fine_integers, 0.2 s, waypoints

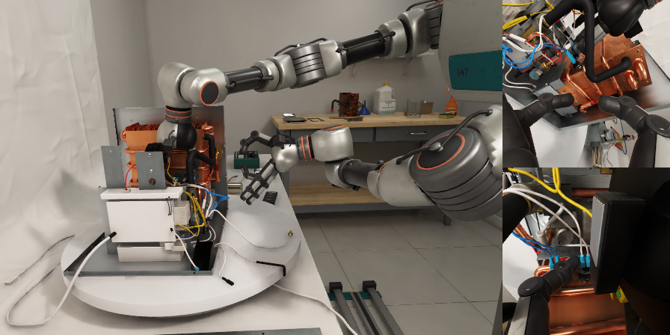R 775 -193 246, 14 -18 -97, 99 -2 15, 11, tips 0 -16 145, 23 78 145, 0 13 147, -23 78 145. L 612 -193 279, 94 -28 -20, 0 -59 81, 27, tips 0 23 129, 23 -102 130, 0 -22 131, -23 -102 129. Base. Camera 662 614 475, -9 -96 -26, -99 10 -3
77481,-19321,24585,20946,20192,-336,1073,0,-1584,14461,2303,7828,14472,0,1260,14669,-2303,7783,14526,61248,-19322,27935,18677,6634,13136,2691,0,2300,12865,2303,-10227,12954,0,-2161,13057,-2303,-10201,12944,0,0,0

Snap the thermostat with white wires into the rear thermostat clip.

77620,-19287,24785,20857,20282,-321,0,0,-873,14161,2303,7813,14478,0,120,14227,-2303,7777,14531,61253,-19275,27928,18675,6636,13133,2703,0,2305,12860,2303,-10147,12999,0,-2150,13032,-2303,-10227,12921,-8,-2,0
